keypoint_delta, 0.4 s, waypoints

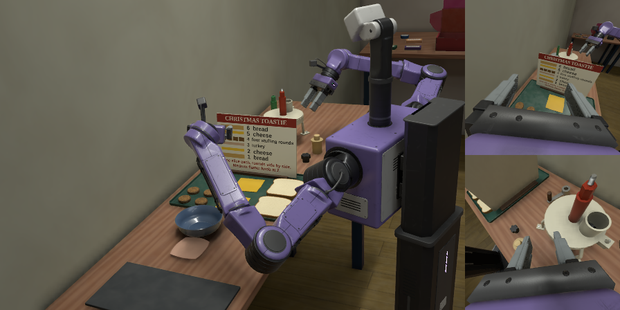R 224 688 1932, -63 70 -35, -49 -1 87, 45. L -114 579 1491, 7 27 96, 99 13 -10, 94. Base. Camera 844, -4 41 91, 100 9 0

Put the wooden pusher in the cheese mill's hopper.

R512551439543510485524510460 L500500500 B500500500
